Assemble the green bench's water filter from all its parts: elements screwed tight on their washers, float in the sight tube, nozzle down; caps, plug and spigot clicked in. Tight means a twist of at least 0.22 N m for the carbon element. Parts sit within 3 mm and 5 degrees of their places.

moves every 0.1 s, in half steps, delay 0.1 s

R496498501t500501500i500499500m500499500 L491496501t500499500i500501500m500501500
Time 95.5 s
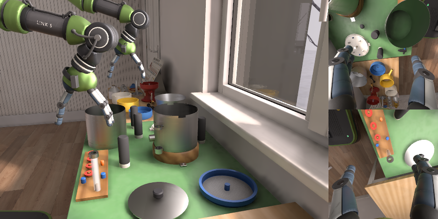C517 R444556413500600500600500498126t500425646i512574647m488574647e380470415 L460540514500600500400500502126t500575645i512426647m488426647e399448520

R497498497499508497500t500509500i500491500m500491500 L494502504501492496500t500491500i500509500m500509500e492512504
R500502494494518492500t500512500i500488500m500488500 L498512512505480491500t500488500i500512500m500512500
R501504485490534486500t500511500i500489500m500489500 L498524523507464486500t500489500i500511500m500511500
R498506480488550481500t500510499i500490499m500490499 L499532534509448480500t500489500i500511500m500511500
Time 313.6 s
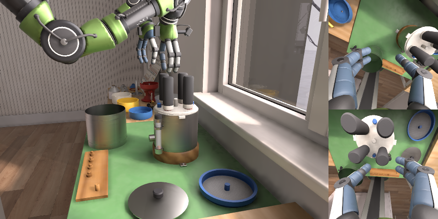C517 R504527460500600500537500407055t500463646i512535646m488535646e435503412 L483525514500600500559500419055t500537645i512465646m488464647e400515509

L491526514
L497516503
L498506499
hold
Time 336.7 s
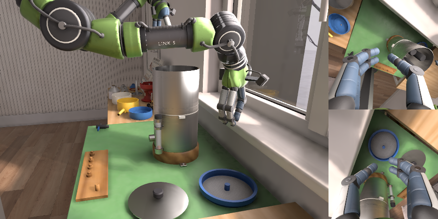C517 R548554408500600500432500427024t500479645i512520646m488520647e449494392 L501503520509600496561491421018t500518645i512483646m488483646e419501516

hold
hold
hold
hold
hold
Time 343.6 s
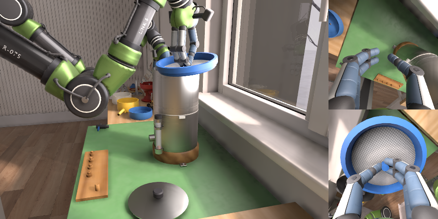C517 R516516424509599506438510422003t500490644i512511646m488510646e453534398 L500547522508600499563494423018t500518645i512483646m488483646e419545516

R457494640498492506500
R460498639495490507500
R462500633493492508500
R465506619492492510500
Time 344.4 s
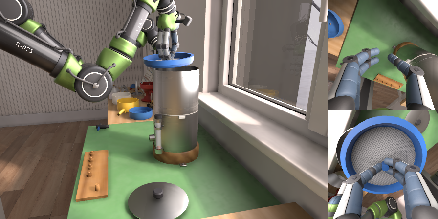C517 R505519460500600500445500417003t500490644i512510646m488510646e447531422 L501547522508600499563494423018t500518645i512483646m488483646e419545516

hold
hold
hold
hold
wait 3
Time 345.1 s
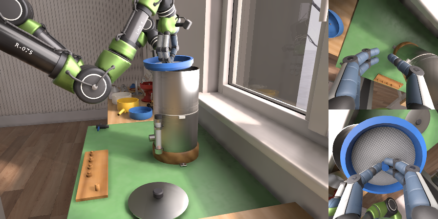C517 R505520460500600500445500417003t500490644i512510646m488510646e447532422 L501547522508600499563494423018t500518645i512483646m488483646e419545516

R511500517
R524504536
R535508550497500503500
R536510555494500504500
R528510542491500507500
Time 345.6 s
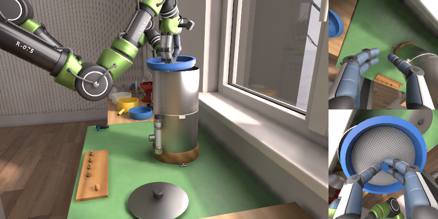C517 R508521464500600500445500417003t500490644i512510646m488510646e448530424 L500547522508600499563494423018t500518645i512483646m488483646e419545516

R518506527491500507500
R508502513494500506500
hold
hold
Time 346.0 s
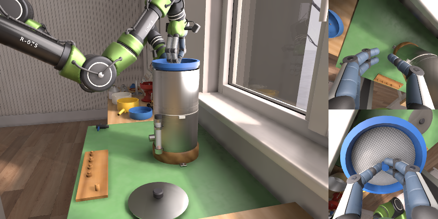C517 R512522470495600495445493417003t500490644i512510646m488510646e450524428 L501547522508600499563494423018t500518645i512483646m488483646e419545516

hold
R497498497
hold
R497500497
R499502497
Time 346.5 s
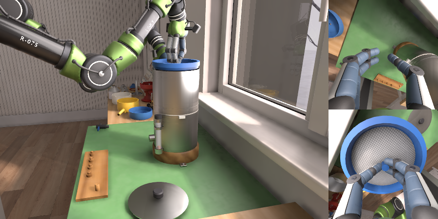C517 R512523471495600494445492417003t500490644i512510646m488510646e450524428 L501547522508600499563494423018t500518645i512483646m488483646e419545516

R498506499
R498510499
R498512499
R499514497
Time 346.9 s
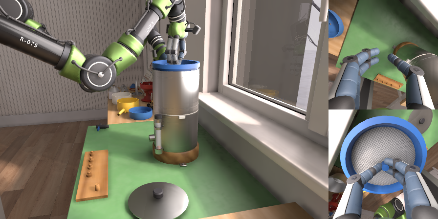C517 R512524471495600494445492417003t500490644i512510646m488510646e449525428 L501547522508600499563494423018t500518645i512483646m488483646e419545516

R499512497t500516492i500484492m500484492
hold
hold
hold
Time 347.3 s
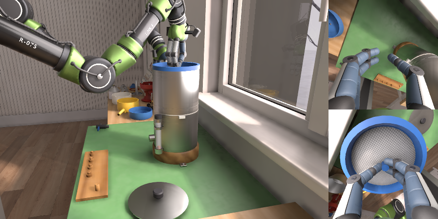C517 R512526471495600494445492417003t500490644i512510646m488510646e449526428 L500547522508600499563494423018t500518645i512483646m488483646e419545516

Rt500508497i500492497m500492497
Rt500500501i500500501m500500501
Rt500498500i500501500m500501500
Rt500497500i500502500m500502500
Rt500496499i500503499m500504499
Rt500491501i500508500m500509500
Rt500481501i500518500m500519500
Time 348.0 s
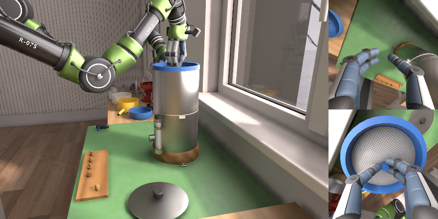C517 R512526471495600494445492417009t500487644i512514646m488514646e449526428 L501547522508600499563494423018t500518645i512483646m488483646e419545516

Rt500478501
R496502499t500479501i500509500m500509500
Rt500484501m500502500
R498504499m500499500
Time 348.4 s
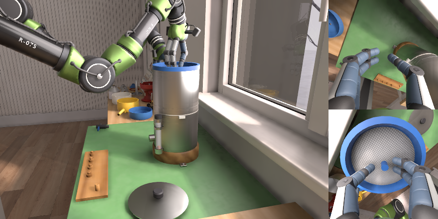C517 R512525470495600495445493417042t500470644i512529646m488529647e449526427 L500547522508600499563494423018t500518645i512483646m488483646e419545516

Rt500493501
R498492499t500496501
R498470499t500497501
R496440492t500499501
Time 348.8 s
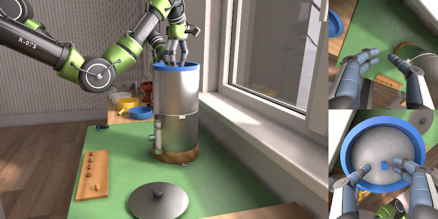C517 R512525470495600495445493417049t500463645i512529646m488529647e449526427 L500547522508600499563494423018t500518645i512483646m488483646e419545516

R493412478t500506500
R486418450505500493500t500508500
R477452414512502485500t500507500
R471490384518504479500 L497498497
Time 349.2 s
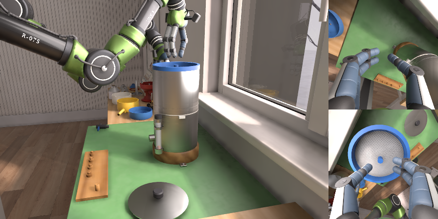C517 R511513467497600496445494417044t500468645i512529646m488529647e452520428 L501547522508600499563494423018t500518645i512483646m488483646e419545516

R467512365521506478500
R466520361520506479500
R464522360517506481500
R464522360514504484500
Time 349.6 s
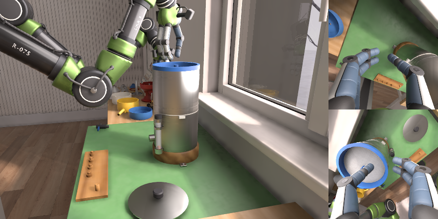C517 R507514446509599507443511419042t500470646i512529646m488529647e450532415 L500547522508600499563494423018t500518645i512483646m488483646e419545516

R465522363512504485500
R465526363508504488500
R467532365507504492500
R467542370504504495500
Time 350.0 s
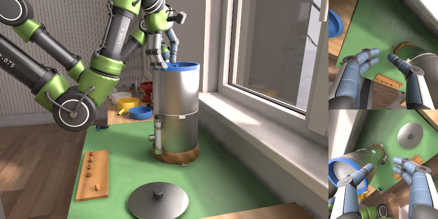C517 R502518425518598513442521421042t500470646i512529646m488529647e444543400 L500547522508600499563494423018t500518645i512483646m488483646e419545516

R469556377498502499500
R473574391494502504500
R476592405488500509500
R481610426487498514500
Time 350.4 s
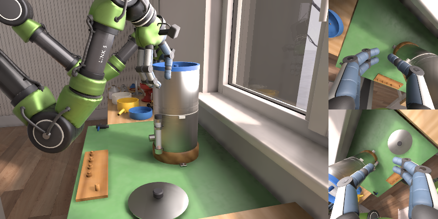C517 R498528405519597512441521422042t500470646i512529646m488529647e436551387 L500547522508600499563494423018t500518645i512483646m488483646e419545516

R487622447483494519500
R493630466481492523500
R496634482483490526500
R498638493486490523500
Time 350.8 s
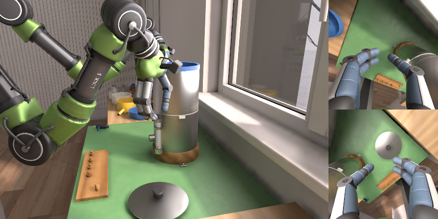C517 R496550396506600503443506418042t500470646i512529646m488529647e424559385 L500547522508600499563494423018t500518645i512483646m488483646e419545516

R498638499
R496640501
R496638499
R496634499501500498500
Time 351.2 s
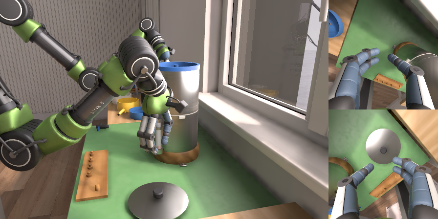C517 R496573395499600499445499416042t500470646i512529646m488529647e414563386 L500547522508600499563494423018t500518645i512483646m488483646e419545516

R498626499
R497610501
R497586501
R497556501501500498500
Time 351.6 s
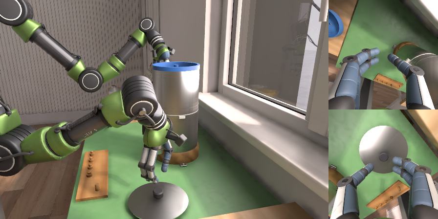C517 R496592395500600500445499417042t500470646i512529646m488529647e405566387 L500547522508600499563494423018t500518645i512483646m488483646e419545516

R496530499
hold
R498502499
hold
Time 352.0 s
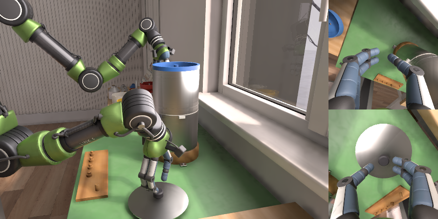C517 R496596395500600500445500417042t500470646i512529646m488529647e404566387 L500547522508600499563494423018t500518645i512483646m488483646e419545516

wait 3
R499498502
hold
hold
R497514501t500505500i500496500m500495500
R499530502
R497544501t500505500i500496500m500495500
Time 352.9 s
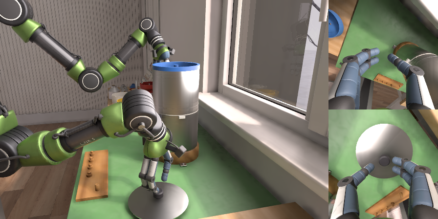C517 R496597396500600500445500417035t500474646i512526646m488525647e403566387 L500547522508600499563494423018t500518645i512483646m488483646e419545516

R500544500t500505500i500496500m500495500
R498532499t500505500i500496500m500495500
Rt500505500i500496500m500495500
Rt500505500i500496501m500501500
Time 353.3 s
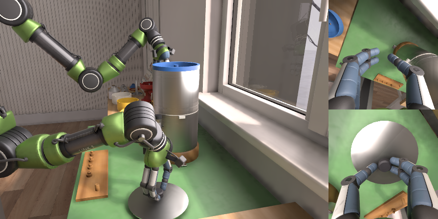C517 R496603396500600500445500417026t500479645i512523646m488521647e402567387 L500547522508600499563494423018t500518645i512483646m488483646e419545516

Rt500505500i500496501m500501500
Rt500504498i500498499m500495498
Rt500511495i500492497m500489497
Rt500514493i500489495m500487496
R500494500t500514494
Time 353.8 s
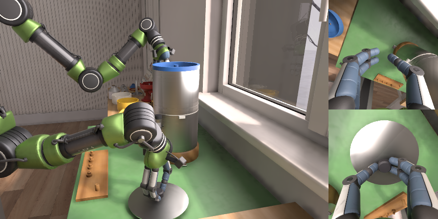C517 R496604396500600500445500417022t500482645i512521646m488520646e402567387 L500547522508600499563494423018t500518645i512483646m488483646e419545516

R500470500i500489496
R500442500
R499406502t500514495i500488496m500488496
R497380501
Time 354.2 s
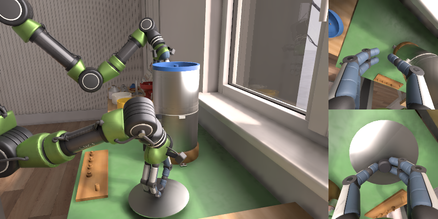C517 R496599396500600500445500417021t500482644i512521646m488520646e403567387 L501547522508600499563494423018t500518645i512483646m488483646e419545516

R497362501t500516494i500486496m500486496
R498354499t500518493i500484495m500484495
R498352499t500519492i500484494
R498350499
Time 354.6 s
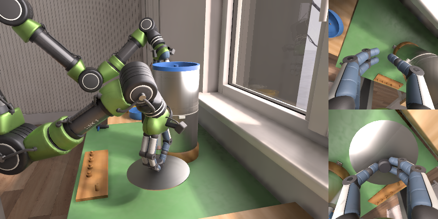C517 R496577396501600500445500417020t500483644i512520646m488519646e409565387 L500547522508600499563494423018t500518645i512483646m488483646e419545516

R498350499504502495500m500484494
R496350499508506488500
R494352498514508479500
R494352498517510474500
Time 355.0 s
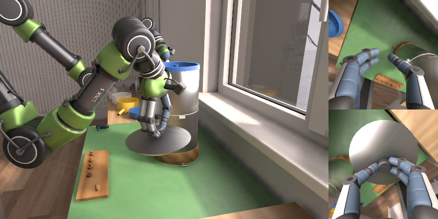C517 R496554396504600503444505418020t500483644i512520646m488519646e421560385 L501547522508600499563494423018t500518645i512483646m488483646e419545516

R496354505520510473500
R501356515521508476500
R507362534519504481500
R512372555517500487500
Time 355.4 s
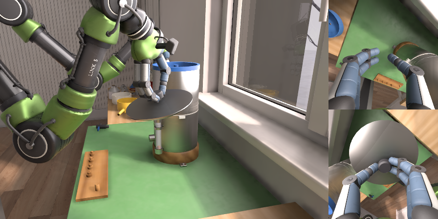C517 R496531397519597513441522422020t500483644i512520646m488519646e430555382 L500547521508600499563494423018t500518645i512483646m488483646e419545516

R520390583512498491500
R525410604508498496500
R531436623501498503500
R534456633495496507500
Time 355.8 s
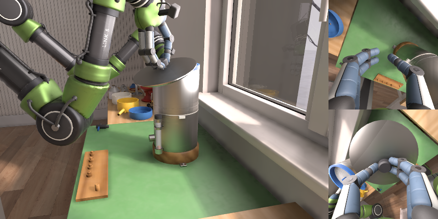C517 R500514410523595519443529423020t500483644i512520646m488519646e442546386 L501547521508600499563494423018t500518645i512483646m488483646e419545516

R536474640492496510500
R535484642489496513500
R537490642484496516500
R537492642481494519500
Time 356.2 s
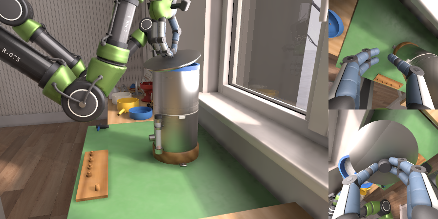C517 R507509435515598514443520420020t500483644i512520646m488519646e450535405 L501547522508600499563494423018t500518645i512483646m488483646e419545516

R537494642477492524500
R537494642477492524500
R537494642483494519500
R536494640
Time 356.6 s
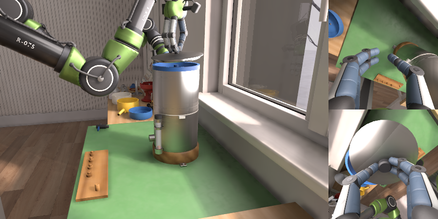C517 R512509455503600503444504417020t500483644i512520646m488519646e454526418 L501547522508600499563494423018t500518645i512483646m488483646e419545516

R534498633
R530502621t500518493i500483494
R521518586
R513530549
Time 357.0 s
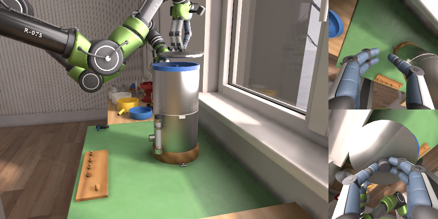C517 R518509477499600500445499416020t500483644i512520646m488519646e455514430 L500547522508600499563494423018t500518645i512483646m488483646e419545516

R505530517
hold
hold
hold
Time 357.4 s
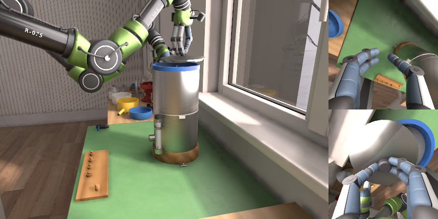C517 R519513481500600500445500416020t500482644i512520646m488519646e453514433 L500547522508600499563494423018t500518645i512483646m488483646e419545516

hold
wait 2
R498498495
hold
hold
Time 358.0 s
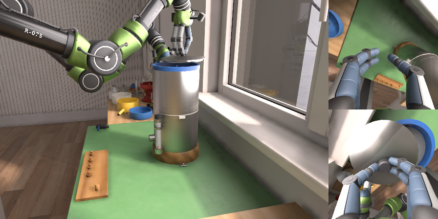C517 R519513481500600501445500416020t500482644i512520646m488519646e453514433 L500547522508600499563494423018t500518645i512483646m488483646e419545516

hold
R488498481
R478500467
R468500453
R463502447498500499500
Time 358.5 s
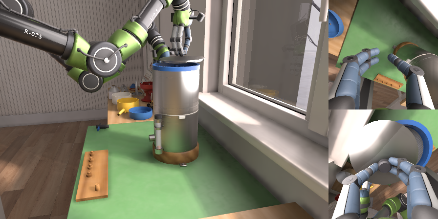C517 R518514479500600501445500416020t500482644i512520646m488519646e453516432 L500547522508600499563494423018t500518645i512483646m488483646e419545516

R468504453497500503500
R475506464494500504500
R485506478
hold
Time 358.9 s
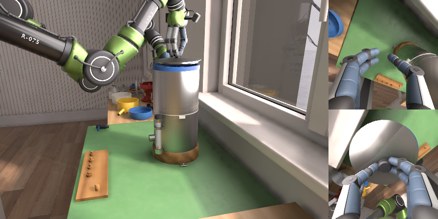C517 R512515471499600499445498417020t500482644i512520646m488519646e451522428 L500547522508600499563494423018t500518645i512483646m488483646e419545516

hold
hold
R496500499499500502500
R496506499
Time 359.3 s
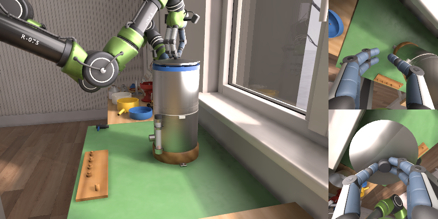C517 R512515470498600498445497417020t500482644i512520646m488519646e451522428 L500547522508600499563494423018t500518645i512483646m488483646e419545516

R496512499
R498514499
R498510499
hold
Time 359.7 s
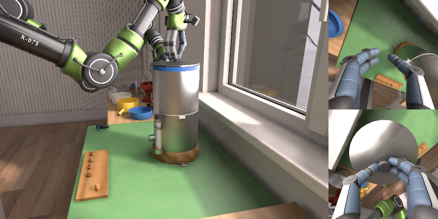C517 R512517470497600498445497417020t500482644i512520646m488519646e451523428 L500547522508600499563494423018t500518645i512483646m488483646e419545516

hold
hold
R497500497t500509497i500491497m500492498 L489502500508506494500t500509500i500490500m500490500
Rt500501500i500499500m500499500 L478506501518514490500t500515500i500484500m500485500
Rt500499500i500501500m500501500 L463514502534526482500i500486500
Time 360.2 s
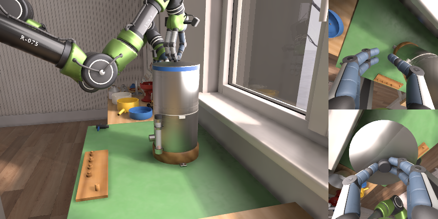C517 R512518471498600498445497417021t500482644i512520646m488519646e451523428 L500547522509600499563494422022t500520645i512481646m488481646e419546516

R497498497t500498500i500503500m500503500 L453518502546534478500t500508500m500492500
R497480497t500497500i500503500m500504500 L444524504555542475500
R498458495i500503500m500503500 L439524506560548474500
R502442477503502497500i500501500 L437526505563552478500
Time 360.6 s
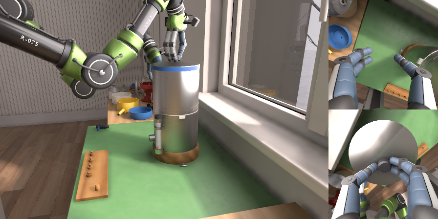C517 R512517470497600498445497417027t500479645i512523646m488522647e451523428 L494550523521596519549506413048t500533645i512468646m488468646e411553511

R506444453506506494500i500499500 L436526507564552480500
R513466420508508490500t500498500i500499500 L438528508564554482500
R518490394508510488500t500497500i500499500 L438528508564556486500
R521510380508510488500i500501500 L437528510563558490500
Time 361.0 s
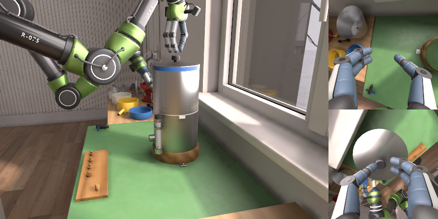C517 R513509465500600500443500418029t500477645i512524646m488524647e454520426 L485554525541581541525533409049t500533645i512467646m488468646e396562505

R521518374508510488500 L437528510563558495500
R519520373508510488500 L437528510563558496500
R518518375508508488500 L438528512561558500500
R518518383508508488500 L438526512560560504500
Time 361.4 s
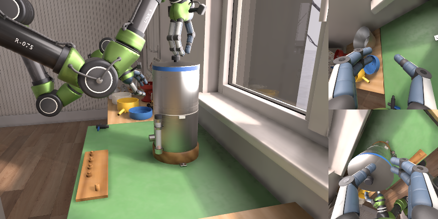C517 R517512443508600506438509422032t500475645i512524646m488524647e454529410 L474559527562561550496566425049t500533645i512467646m488468646e372569500

R516516393508508490500 L440526515561560507500
R513514415505506491500 L440526513560562510500
R509508438505506493500 L440526513559562514500
R504506463 L440526515555562517500
